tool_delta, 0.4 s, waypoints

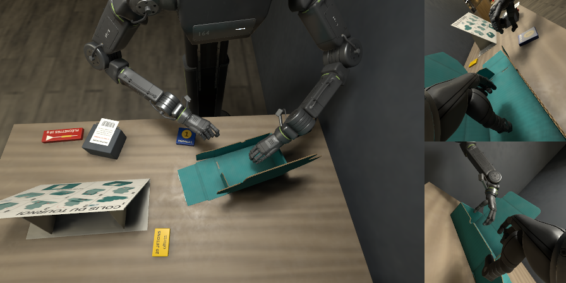R 25 714 361, 47 84 -27, 73 -54 -42, 31, tips 13 9 91, 13 69 92, 5 37 62, -8 34 55, -18 33 50. L 218 741 309, 0 100 0, 88 0 48, 69, tips 12 1 105, 18 -80 105, 3 -80 105, -11 -80 103, -23 -80 90. Base. Camera 829, 4 90 43, 100 -4 0

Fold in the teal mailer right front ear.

R500500500500500500501t500500500i500500500m500500500r500500500l500500500 L501498580500500500501t500500500i500500500m500500500r500500500l499498499 B500500500
